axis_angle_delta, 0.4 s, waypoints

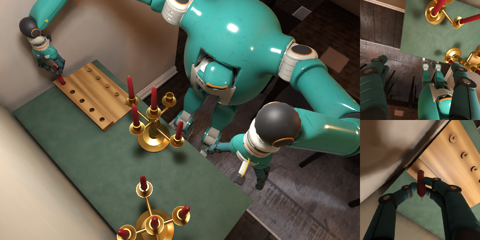R 401 -626 131, -1 0 -100, -60 80 0, 6, tips 0 -12 145, 12 12 146, -12 10 146. L 489 208 441, 0 0 -100, 0 -100 0, 126, tips 0 75 145, 12 -74 147, -12 -74 147. Base. Camera 746 138 1014, -44 -17 -88, -52 85 10

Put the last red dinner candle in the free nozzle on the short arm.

right position: 0.0 0.0 3.0; rotation: -0.07 -0.09 0.99 0.3; gripper: 0.0; thumb: 0.0 1.0 -0.4; index: 0.0 -0.7 -0.3; middle: 0.0 -0.8 -0.3
left position: 0.0 0.0 0.0
base: 0.0 0.0 0.0
